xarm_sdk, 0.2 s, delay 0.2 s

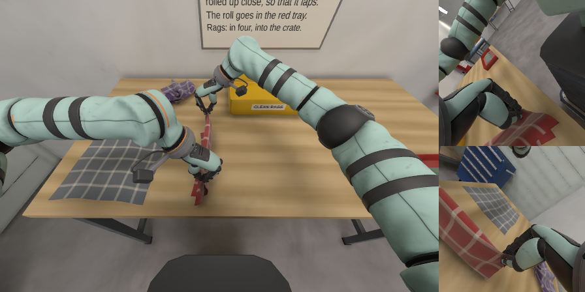R 590 48 115, 0 6 -100, 0 100 6, 0, tips 13 28 105, 18 38 104, 4 38 105. L 342 32 113, 0 8 -100, 0 100 8, 0, tips 12 -26 103, 18 -36 103, 4 -35 104. Base. Head 0 42. Camera 168 1 467, 61 0 -79, 0 -100 0
right.set_servo_cartesian([590.2, 48.1, 115.2, 176.4, 0.2, 179.9])
right.set_gripper_position(0)
right.move_thumb(12.8, 28.0, 104.5)
right.move_index(17.8, 37.9, 104.1)
right.move_middle(4.2, 37.9, 105.3)
left.set_servo_cartesian([342.3, 32.4, 112.9, 175.4, -0.3, 179.9])
left.set_gripper_position(0)
left.move_thumb(12.1, -26.0, 103.2)
left.move_index(17.7, -36.3, 103.4)
left.move_middle(4.1, -35.2, 103.5)
base.move(0.0, 0.0, 0.0)
head.move(0.0, 42.0)

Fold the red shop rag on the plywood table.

right.set_servo_cartesian([589.9, 21.5, 95.5, 173.1, 0.2, 179.8])
right.move_thumb(15.8, 57.4, 91.5)
right.move_index(14.7, 21.1, 93.8)
right.move_middle(4.2, 28.2, 99.4)
left.set_servo_cartesian([342.0, 6.8, 92.2, 170.6, 0.0, 179.8])
left.move_thumb(15.4, -50.1, 93.1)
left.move_index(14.5, -21.2, 93.9)
left.move_middle(4.3, -28.4, 99.3)
base.move(0.0, 0.2, 0.0)
